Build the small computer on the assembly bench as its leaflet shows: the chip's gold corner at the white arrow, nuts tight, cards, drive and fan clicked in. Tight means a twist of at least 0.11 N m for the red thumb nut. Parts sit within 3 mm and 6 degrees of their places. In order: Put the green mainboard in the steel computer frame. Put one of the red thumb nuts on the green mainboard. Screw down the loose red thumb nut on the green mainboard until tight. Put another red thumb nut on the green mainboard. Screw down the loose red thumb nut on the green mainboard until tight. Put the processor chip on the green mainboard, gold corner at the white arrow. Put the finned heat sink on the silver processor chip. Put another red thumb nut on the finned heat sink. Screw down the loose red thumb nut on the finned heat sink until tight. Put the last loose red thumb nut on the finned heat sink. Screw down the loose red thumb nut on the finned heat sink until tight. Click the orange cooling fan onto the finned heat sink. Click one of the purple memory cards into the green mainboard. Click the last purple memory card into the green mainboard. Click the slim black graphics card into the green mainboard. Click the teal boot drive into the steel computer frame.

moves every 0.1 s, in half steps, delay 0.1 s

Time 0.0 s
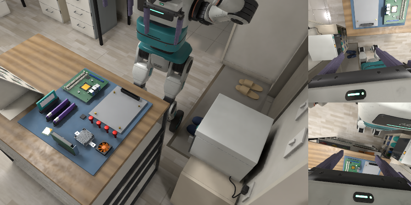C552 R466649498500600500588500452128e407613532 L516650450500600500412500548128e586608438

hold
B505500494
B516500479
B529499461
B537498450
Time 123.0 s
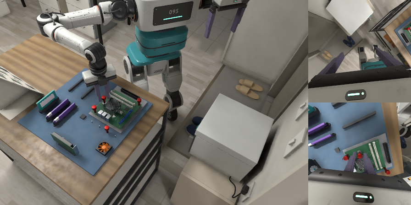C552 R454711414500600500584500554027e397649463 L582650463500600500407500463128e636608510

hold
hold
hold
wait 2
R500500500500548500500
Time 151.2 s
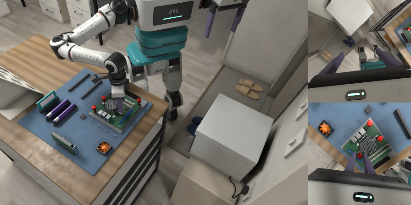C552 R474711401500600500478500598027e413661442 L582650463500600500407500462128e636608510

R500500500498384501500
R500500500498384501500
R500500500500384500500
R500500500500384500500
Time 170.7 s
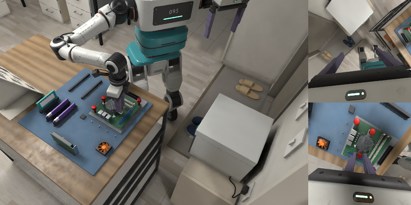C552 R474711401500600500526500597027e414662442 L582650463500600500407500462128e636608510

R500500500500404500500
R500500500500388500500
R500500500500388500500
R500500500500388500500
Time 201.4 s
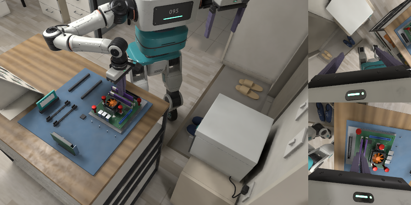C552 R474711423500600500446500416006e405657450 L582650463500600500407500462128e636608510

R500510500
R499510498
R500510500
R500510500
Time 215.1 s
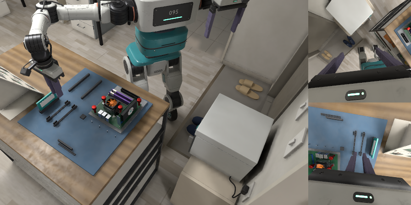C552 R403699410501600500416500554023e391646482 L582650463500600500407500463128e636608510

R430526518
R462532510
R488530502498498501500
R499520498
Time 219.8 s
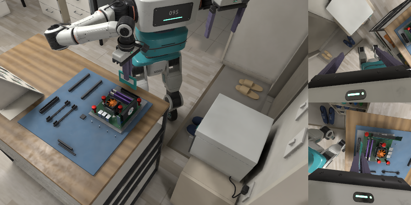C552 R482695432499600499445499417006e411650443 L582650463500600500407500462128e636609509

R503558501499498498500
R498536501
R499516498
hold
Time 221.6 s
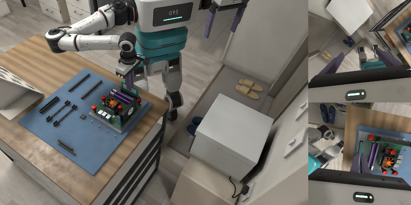C552 R483711432501600500446500416006e410655445 L582650463500600500407500463128e636609510

R500510500
R500510500
R500510500
R502510499
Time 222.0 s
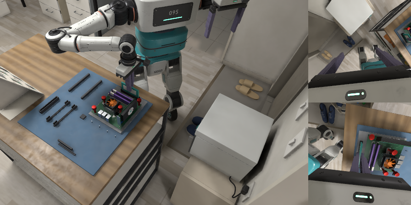C552 R483713432501600500446500416006e409656445 L582650463500600500407500463128e636609509

hold
hold
R500504500
R500498500
hold
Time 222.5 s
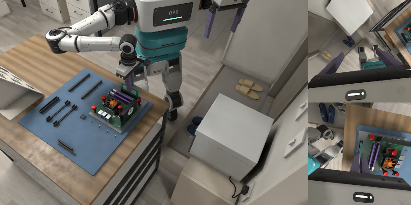C552 R483713432500600500446500416006e410656444 L582651463500600500407500462128e636609510

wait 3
R500498500500500500514
R500500500500500500509
hold
hold
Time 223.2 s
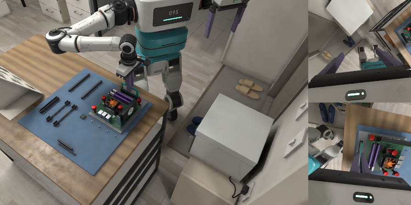C552 R483713432500600500446500416006e410656444 L582650463500600500407500463128e636609510

hold
hold
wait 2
R500478500
R500454500
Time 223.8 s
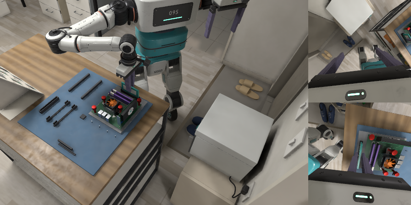C552 R483713432500600500446500416015e410656444 L582650463500600500407500463128e636609509

R499438498
R501428497500500500540
R503420489501500502540
R506420481501500502540e527474474 Le499500498
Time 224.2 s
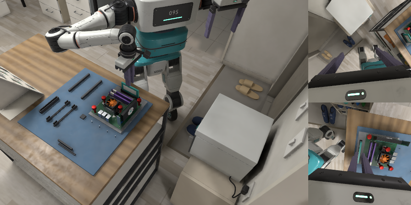C552 R483702432501600500446500416015e411653442 L582650463500600500407500462128e636609509

R506436478500500500535e520470482
R506458481e512476489
R503482489e509482495
Re505496497
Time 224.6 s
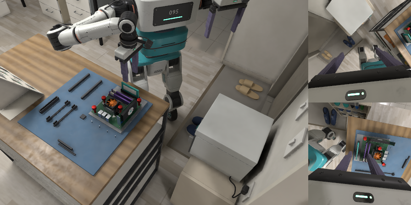C552 R485686427501600500446500416060e416647438 L582650463500600500407500463128e636608509

hold
R500500500
hold
hold
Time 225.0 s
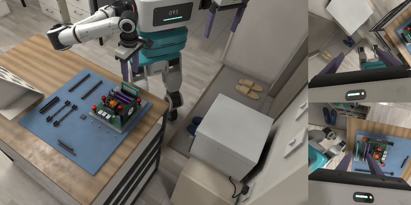C552 R485686427500600500446500416060e416647438 L582650463500600500407500463128e636609509

hold
hold
hold
hold
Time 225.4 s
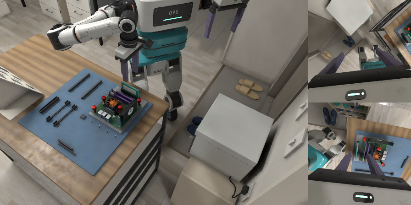C552 R485686427500600500446500416060e416647438 L582650463500600500407500463128e636609509

hold
hold
hold
hold
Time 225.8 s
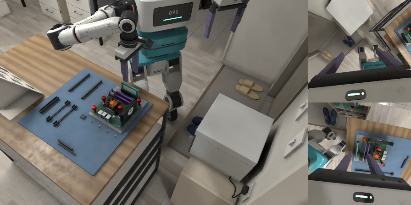C552 R485686427500600500446500416060e416647438 L582650463500600500407500462128e636609509

done
